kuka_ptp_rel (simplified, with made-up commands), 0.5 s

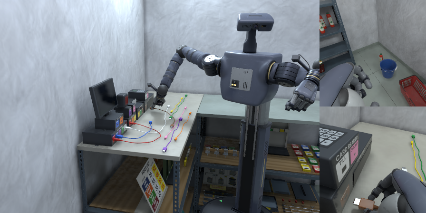R joints 56 112 -108 114 -138 74 9, 126 -687 37, 20 -43 -88, -89 -46 2, 7, tips 15 30 125, 16 59 126, 6 44 64, -10 42 57, -22 42 52. L joints 121 107 -96 133 -91 68 -121, 400 359 310, 17 -47 -86, -94 -34 0, 15, tips 17 -26 106, 17 -68 108, 7 -44 74, -10 -40 66, -21 -39 60. Torso joints 767. Base. Camera 1486 763 636, -67 -68 -29, -71 70 0

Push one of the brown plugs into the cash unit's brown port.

R: PTP_REL {A1 0.05, A2 -0.56, A3 0.35, A4 -1.35, A5 0.53, A6 -0.40, A7 -0.82}
R: GRIP(0.0)
R: SET_middle({middle_x 0.0, middle_y 0.0, middle_z 1.2})
R: SET_ring({ring_x 0.1, ring_y -0.5, ring_z 1.1})
R: SET_little({little_x -0.1, little_y -0.2, little_z 1.3})
L: PTP_REL {A1 -0.02, A2 -0.11, A3 -0.01, A4 0.00, A5 -0.05, A6 -0.01, A7 0.11}
